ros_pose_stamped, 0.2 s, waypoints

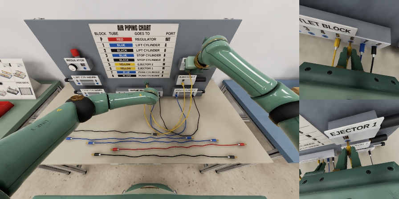R 633 -216 1095, 68 2 -74, 2 -100 -1, 12. L 632 2 876, 67 1 -74, 0 -100 -1, 12. Base. Head 0 47. Camera 142 0 1385, 68 0 -73, 0 -100 0
right_pose: {position: {x: 0.6326, y: -0.2160, z: 1.0950}, orientation: {x: -0.932, y: -0.008, z: -0.363, w: 0.007}}
right_gripper: {position: 0.0122}
left_pose: {position: {x: 0.6316, y: 0.0016, z: 0.8761}, orientation: {x: -0.932, y: 0.001, z: -0.362, w: 0.006}}
left_gripper: {position: 0.0122}
base: {forward: 0.0000, left: 0.0000, turn_left: 0.000}
head: {pan: 0.001, tilt: 0.822}

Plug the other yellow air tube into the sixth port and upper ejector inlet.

right_pose: {position: {x: 0.6384, y: -0.2163, z: 1.0955}, orientation: {x: -0.932, y: -0.008, z: -0.364, w: 0.007}}
right_gripper: {position: 0.0002}
left_pose: {position: {x: 0.6382, y: 0.0014, z: 0.8762}, orientation: {x: -0.933, y: -0.006, z: -0.359, w: 0.008}}
left_gripper: {position: 0.0000}
base: {forward: 0.0002, left: 0.0000, turn_left: 0.000}
